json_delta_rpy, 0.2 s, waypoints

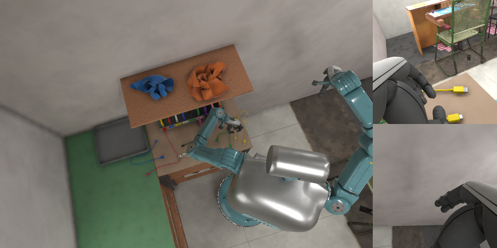R 472 -23 654, 0 0 -100, 100 0 0, 96, tips 15 -12 123, 21 106 124, 4 106 125. L 314 265 63, -41 -28 -87, -59 80 2, 8, tips 18 -31 107, 18 -64 108, 6 -44 74. Base. Camera -202 248 1653, 27 21 -94, 39 -92 -9

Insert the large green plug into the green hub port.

{"right": {"position": {"x": -0.7, "y": 0.5, "z": -0.7}, "rotation": {"roll": 0.1, "pitch": -0.1, "yaw": 0.0}}, "left": {"position": {"x": -3.9, "y": 9.2, "z": 40.0}, "rotation": {"roll": 1.1, "pitch": 0.9, "yaw": -9.0}, "grip": 0.09, "thumb": {"thumb_x": -0.1, "thumb_y": 0.9, "thumb_z": 0.1}, "index": {"index_x": -0.2, "index_y": -0.1, "index_z": 0.1}, "middle": {"middle_x": -0.1, "middle_y": 0.5, "middle_z": -0.7}}, "base": {"forward": 0.2, "left": 0.2, "turn_left": -0.1}}
